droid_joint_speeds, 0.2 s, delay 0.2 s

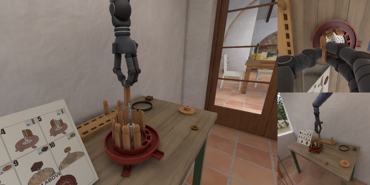R joints 103 56 -121 116 -69 -3 -9, 645 -363 291, 0 0 -100, -92 39 0, 4, tips 0 -13 176, 15 12 177, -15 14 177. Torso joints 927. Base. Camera 427 132 418, 30 -90 -31, -95 -30 -5

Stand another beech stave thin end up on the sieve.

[-0.24, -0.28, 0.01, 0.32, 0.05, -0.38, 0.59, 1.00, 0.000, 0.000, 0.000, 0.000, 0.000, 0.000, 0.000, 0.000, 0.000, 0.003, 0.000, 0.000, 0.00]
